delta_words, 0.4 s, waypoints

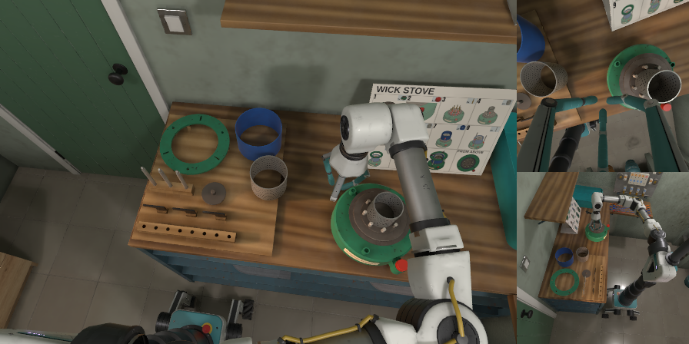R 176 800 348, 1 100 0, 57 0 -82, 20, tips 0 -19 197, 13 7 196, -13 7 195. Base. Camera 1893, -4 89 45, 100 4 0

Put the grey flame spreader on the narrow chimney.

R left 159 down 39 away 35 tipaway 0 open 26t500489503i512507504m488507504 B500500500
